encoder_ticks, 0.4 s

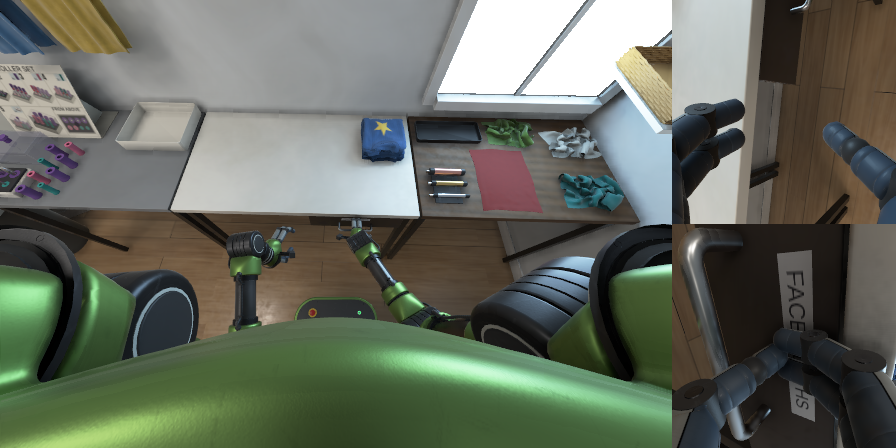R joints -27 -8 81 -11 -57 33, 510 -89 717, 86 -3 -50, 50 -1 86, 0, tips 0 -6 144, 12 2 145, -12 2 145. L joints 5 -28 128 14 -101 -15, 370 169 866, 63 -31 -71, -75 1 -67, 55, tips 0 37 145, 12 -35 146, -12 -35 147. Torso joints 657. Base. Head 0 66. Camera 90 0 1640, 41 0 -91, 0 -100 0
1745,1960,2973,1918,1403,2424,0,0,-6,144,12,2,145,-12,2,145,2105,1733,3501,2205,902,1880,55,0,37,145,12,-35,146,-12,-35,147,657,0,0,2048,2047,2797

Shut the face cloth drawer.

1748,1967,2971,1920,1402,2419,0,0,-6,143,12,4,146,-12,4,146,2105,1734,3500,2205,902,1881,55,0,37,146,12,-35,147,-12,-35,147,657,0,0,2048,2047,2797
